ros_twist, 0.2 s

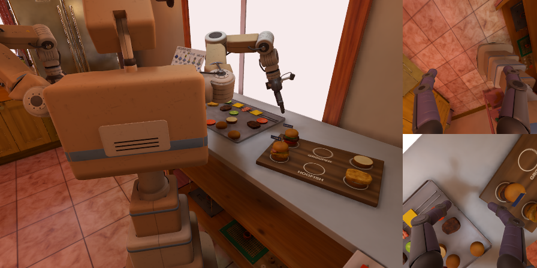R 232 -609 143, -8 -29 -95, -97 24 1, 71, tips 0 -44 146, 0 43 147. L 330 370 209, 0 0 -100, 0 -100 0, 126, tips 0 75 146, 0 -74 147. Base. Camera -713 -129 572, 87 -9 -49, -13 -99 -5

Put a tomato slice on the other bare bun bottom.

right_twist: {linear: {x: 0.208, y: 0.048, z: -0.094}, angular: {x: -0.08, y: -0.01, z: 0.26}}
right_gripper: {position: 0.071}
right_thumb: {thumb_x: 0.000, thumb_y: 0.000, thumb_z: 0.000}
right_index: {index_x: 0.000, index_y: 0.000, index_z: 0.000}
left_twist: {linear: {x: 0.000, y: 0.000, z: 0.000}, angular: {x: 0.00, y: 0.00, z: 0.00}}
left_gripper: {position: 0.126}
left_thumb: {thumb_x: 0.000, thumb_y: 0.000, thumb_z: 0.000}
left_index: {index_x: 0.000, index_y: 0.000, index_z: 0.000}
cmd_vel: {linear: {x: 0.000, y: 0.000}, angular: {z: 0.00}}
